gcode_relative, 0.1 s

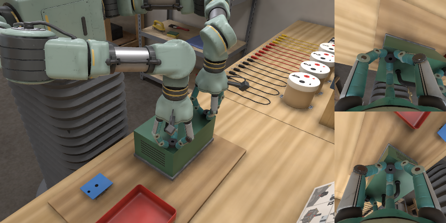R 554 -33 140, 0 0 -100, -100 -5 0, 20, tips 0 -18 146, 16 10 146, -16 8 146. L 554 138 140, 0 0 -100, 73 -68 0, 20, tips 0 18 146, 16 -7 146, -16 -11 146. Base. Camera 869 -458 632, -50 63 -60, 77 63 2

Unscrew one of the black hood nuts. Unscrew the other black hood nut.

T1 G91 G1 X-0.2 Y0.0 Z0.5 A0.0 B0.2 C12.1 S6.0
T2 G91 G1 X0.3 Y0.3 Z0.1 A0.0 B0.0 C12.1 S5.3
T2 M100 (index) -0.6 -1.4 0.0
